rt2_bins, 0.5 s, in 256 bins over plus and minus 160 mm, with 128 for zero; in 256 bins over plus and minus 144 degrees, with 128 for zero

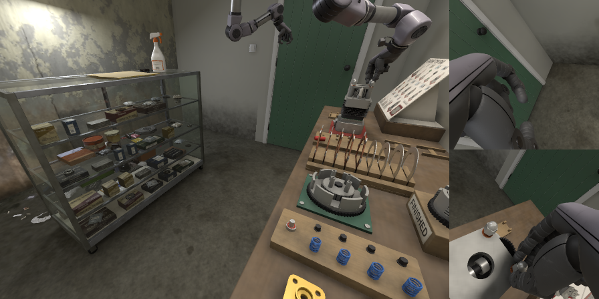R 444 -369 1035, 0 0 -100, 44 90 0, 11, tips 15 31 125, 21 58 126, 5 57 125, -11 40 66, -27 38 60. L 431 315 1196, 0 0 -100, -100 0 0, 13, tips 15 -27 109, 23 -66 110, 5 -43 74, -11 -40 66, -27 -37 59. Base. Camera -475 -995 1143, 30 84 -46, 94 -33 1

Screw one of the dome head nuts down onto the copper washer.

0 128 128 128 128 128 127 255 129 139 125 127 125 126 128 125 126 128 128 126 128 128 125 128 128 128 128 128 128 220 128 128 128 128 128 128 128 128 128 128 128 128 128 128 128 128 128 128
